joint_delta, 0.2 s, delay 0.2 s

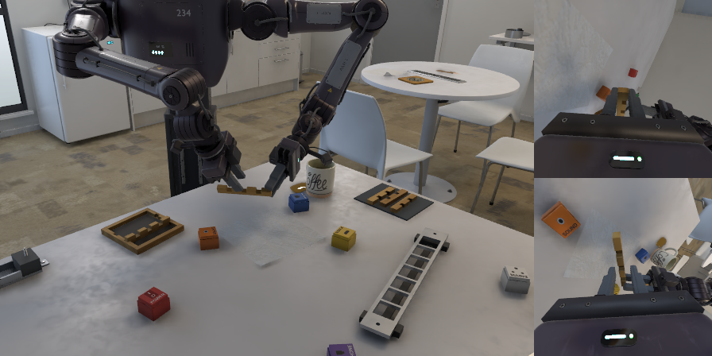R joints 82 -7 -95 59 -68 28 83, 413 187 155, -41 41 -81, -85 14 50, 26. L joints -2 95 -63 126 30 -1 -20, 401 264 130, 75 -46 -47, 49 -8 87, 19. Torso joints 735. Base. Camera 1435 242 640, -91 1 -42, 1 100 1

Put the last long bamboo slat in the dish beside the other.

R496494497493503499498500 L499499499500501501500481 B500500500
